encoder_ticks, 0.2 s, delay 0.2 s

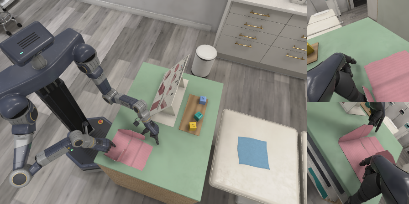R joints 50 55 -105 118 36 -64 30, 375 -45 14, -3 -3 -100, 72 69 -4, 72, tips 15 -12 123, 15 105 124, 6 43 74, -10 40 66, -22 39 59. L joints 10 23 -9 92 14 -75 23, 565 159 24, 5 -40 -91, -97 -24 5, 72, tips 15 12 123, 15 -105 124, 6 -44 74, -10 -40 66, -22 -39 60. Torso joints 577. Base. Camera 835 -185 1209, -30 42 -86, 79 61 2
2617,2678,856,3386,2459,1319,2394,72,15,-12,123,15,105,124,6,43,74,-10,40,66,-22,39,59,2158,2304,1950,3092,2212,1195,2311,72,15,12,123,15,-105,124,6,-44,74,-10,-40,66,-22,-39,60,577,0,0,2048

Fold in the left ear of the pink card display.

2604,2680,860,3375,2470,1309,2393,72,16,-12,123,16,107,124,6,43,74,-10,40,66,-21,39,59,2100,2345,1913,3057,2163,1186,2352,72,15,13,123,15,-106,124,6,-44,74,-10,-40,66,-21,-39,59,577,0,0,2048
